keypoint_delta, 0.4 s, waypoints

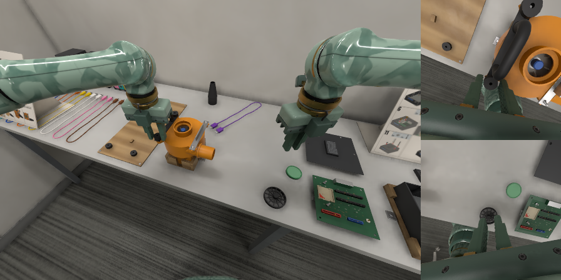R 210 310 262, 2 100 0, 99 -2 17, 14. L -162 346 331, -1 100 -1, 99 1 -12, 29. Base. Head 0 48. Camera 1291, 0 74 67, 100 0 0

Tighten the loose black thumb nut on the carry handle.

R500500500 L500499500496500527504500476 B500500500
